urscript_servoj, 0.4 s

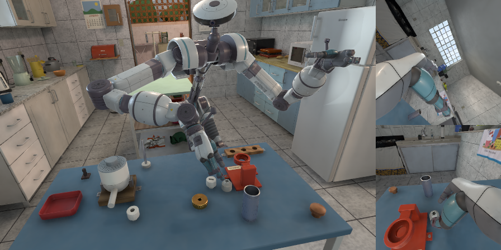R joints 63 77 -50 123 32 -54 108, 696 -365 889, 34 43 -84, 78 -63 -1, 34, tips 21 21 154, 22 95 155, 9 55 93. L joints 62 31 -10 115 83 -40 69, 738 104 1262, 1 -99 17, -100 -2 -8, 119, tips 21 13 152, 30 -130 154, 6 -130 154. Torso joints 419. Camera 1193 -757 1388, -80 42 -44, 49 87 -5
servoj([1.1074, 1.3371, -0.8700, 2.1383, 0.5660, -0.9461, 1.8921]) # right
rq_move(182) # right
set_thumb([0.021, 0.021, 0.154]) # right
set_index([0.022, 0.095, 0.155]) # right
set_middle([0.009, 0.055, 0.093]) # right
servoj([1.0760, 0.5482, -0.1690, 2.0034, 1.4540, -0.7030, 1.1981]) # left
rq_move(0) # left
set_thumb([0.021, 0.013, 0.152]) # left
set_index([0.030, -0.130, 0.154]) # left
set_middle([0.006, -0.130, 0.154]) # left
set_torso([0.419])

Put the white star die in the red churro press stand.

servoj([1.0656, 1.3339, -0.8801, 2.1002, 0.5308, -0.8789, 1.8893]) # right
rq_move(181) # right
set_thumb([0.022, 0.020, 0.154]) # right
set_index([0.022, 0.096, 0.155]) # right
servoj([1.0758, 0.5481, -0.1687, 2.0031, 1.4551, -0.7029, 1.1972]) # left
